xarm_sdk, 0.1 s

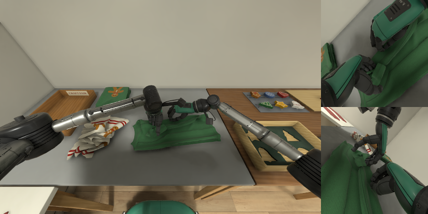R 522 -69 22, 7 37 -93, 17 91 38, 0, tips 15 41 123, 21 55 125, 4 56 125, -13 58 121, -28 59 109. L 453 10 38, -35 -1 -94, -94 0 35, 60, tips 15 -9 124, 21 -84 125, 4 -84 125, -12 -85 122, -27 -87 109. Base. Head 0 36. Camera 150 0 481, 71 0 -70, 0 -100 0
right.set_servo_cartesian([521.6, -68.6, 22.0, 157.7, 0.1, 169.6])
right.set_gripper_position(0)
right.move_thumb(15.4, 40.8, 122.8)
right.move_index(21.1, 55.5, 124.7)
right.move_middle(3.7, 56.1, 124.8)
right.move_ring(-12.6, 57.5, 121.5)
right.move_little(-28.1, 59.4, 109.3)
left.set_servo_cartesian([452.7, 10.5, 38.4, 159.4, -0.3, -89.9])
left.set_gripper_position(530)
left.move_thumb(14.9, -9.3, 124.4)
left.move_index(21.1, -84.0, 125.4)
left.move_middle(3.7, -84.2, 125.2)
left.move_ring(-12.5, -84.9, 121.8)
left.move_little(-27.1, -87.2, 109.0)
base.move(0.0, 0.0, 0.0)
head.move(-0.1, 36.1)

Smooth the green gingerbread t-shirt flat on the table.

right.set_servo_cartesian([522.1, -68.0, 16.0, 157.7, 0.2, 169.6])
right.set_gripper_position(47)
right.move_thumb(15.2, 36.5, 123.8)
right.move_index(21.0, 56.9, 125.3)
right.move_middle(3.7, 57.1, 125.3)
right.move_ring(-12.6, 56.9, 121.5)
right.move_little(-28.0, 59.3, 109.3)
left.set_servo_cartesian([452.6, 10.5, 38.5, 159.4, -0.3, -89.9])
left.set_gripper_position(527)
left.move_thumb(15.2, -9.9, 124.3)
left.move_middle(3.7, -83.5, 125.3)
left.move_ring(-12.4, -85.1, 121.8)
left.move_little(-27.0, -87.2, 109.0)
